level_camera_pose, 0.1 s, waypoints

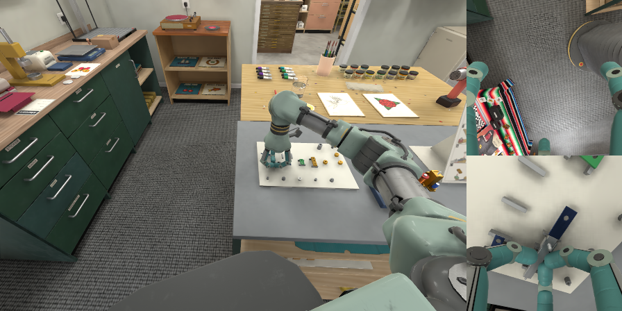R 150 549 493, 0 99 -12, -4 -12 -99, 7, tips 0 -17 133, 7 5 132, -7 5 133. L -518 169 77, 0 100 0, 95 0 31, 142, tips 0 82 147, 71 -41 147, -71 -41 147. Base. Head -18 45. Camera 566, 0 71 70, 100 0 0
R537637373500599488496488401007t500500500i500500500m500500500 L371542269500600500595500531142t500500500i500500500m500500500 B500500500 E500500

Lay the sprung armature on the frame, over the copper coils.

R538633373500599488496488401000t500504498i496496497m504496497 L370542269 E505498
